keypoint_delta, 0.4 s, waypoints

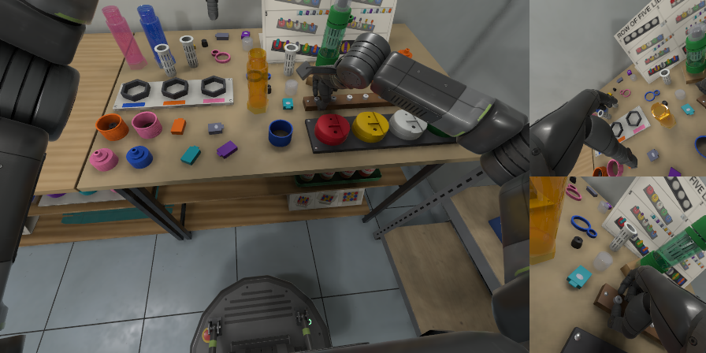R 156 422 496, -1 100 6, -11 -6 99, 10, tips 17 29 105, 18 65 107, 6 44 74, -10 40 67, -21 39 60. L -82 157 441, 0 100 0, 10 0 -99, 96, tips 15 12 123, 21 -106 124, 4 -106 125, -13 -107 122, -28 -104 102. Base. Camera 1234, 2 86 51, 100 -2 0

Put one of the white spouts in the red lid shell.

R500500501500499505501500496t501502502i500497500m500500499r499500500l500500500 L500500501 B500500500
